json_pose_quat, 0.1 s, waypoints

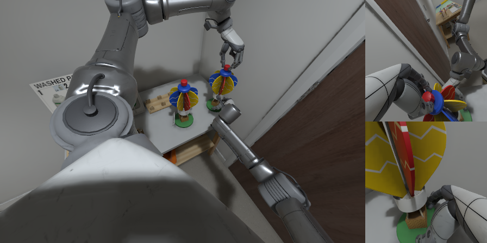R 660 262 792, 17 66 -73, 97 -24 1, 69, tips 12 10 134, 26 95 136, 10 97 135, -11 44 70. L 670 285 1041, 0 1 -100, -16 99 1, 19, tips 16 -33 134, 26 -67 135, 6 -69 135, -11 -46 60. Base. Head 43 54. Camera 104 52 1362, 43 40 -81, 69 -73 0
{"right": {"position": [0.660, 0.262, 0.792], "rotation": [0.222, -0.731, -0.577, -0.290], "gripper": 0.069, "thumb": [0.012, 0.010, 0.134], "index": [0.026, 0.095, 0.136], "middle": [0.010, 0.097, 0.135], "ring": [-0.011, 0.044, 0.070]}, "left": {"position": [0.670, 0.285, 1.041], "rotation": [0.002, -0.078, 0.997, 0.004], "gripper": 0.019, "thumb": [0.016, -0.033, 0.134], "index": [0.026, -0.067, 0.135], "middle": [0.006, -0.069, 0.135], "ring": [-0.011, -0.046, 0.060]}, "base": [0.000, 0.000, 0.000], "head": [0.757, 0.939]}

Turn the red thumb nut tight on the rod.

{"right": {"position": [0.662, 0.260, 0.778], "rotation": [0.216, -0.730, -0.581, -0.288], "gripper": 0.072, "thumb": [0.012, 0.007, 0.134], "index": [0.026, 0.094, 0.136], "middle": [0.007, 0.094, 0.136]}, "left": {"position": [0.674, 0.285, 1.041], "rotation": [-0.001, 0.150, 0.989, 0.002], "gripper": 0.005, "thumb": [0.017, -0.047, 0.130], "index": [0.025, -0.060, 0.133], "middle": [0.006, -0.062, 0.133]}, "head": [0.752, 0.940]}
